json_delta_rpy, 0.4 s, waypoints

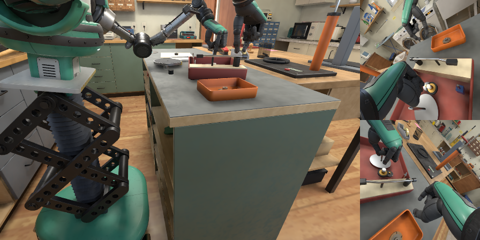R 581 -118 992, -1 1 -100, 88 47 -1, 14, tips 15 26 124, 15 67 125, 7 43 74, -10 41 66, -22 39 59. L 579 81 952, 4 -8 -100, -48 87 -9, 0, tips 21 -44 80, 17 -48 124, 6 -43 75, -10 -40 67, -23 -39 60. Base. Camera 233 -687 1057, 22 86 -47, 97 -24 1

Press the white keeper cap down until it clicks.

{"right": {"position": {"x": -0.3, "y": -2.8, "z": 0.3}, "rotation": {"roll": -0.1, "pitch": 0.0, "yaw": 0.0}, "thumb": {"thumb_x": -0.2, "thumb_y": -0.4, "thumb_z": -0.1}, "index": {"index_x": -0.1, "index_y": -0.3, "index_z": -0.1}, "middle": {"middle_x": -0.1, "middle_y": 0.1, "middle_z": 0.3}, "ring": {"ring_x": 0.0, "ring_y": 0.0, "ring_z": -0.5}, "little": {"little_x": 0.2, "little_y": 0.0, "little_z": -0.3}}, "left": {"position": {"x": -0.5, "y": 0.5, "z": -3.3}, "rotation": {"roll": -0.1, "pitch": -0.1, "yaw": 0.0}, "thumb": {"thumb_x": 0.4, "thumb_y": -0.6, "thumb_z": 0.1}, "index": {"index_x": 0.1, "index_y": 1.0, "index_z": -0.5}, "middle": {"middle_x": 0.0, "middle_y": 0.0, "middle_z": -0.1}, "ring": {"ring_x": -0.1, "ring_y": 0.3, "ring_z": 0.4}, "little": {"little_x": 0.3, "little_y": 0.6, "little_z": 0.6}}}
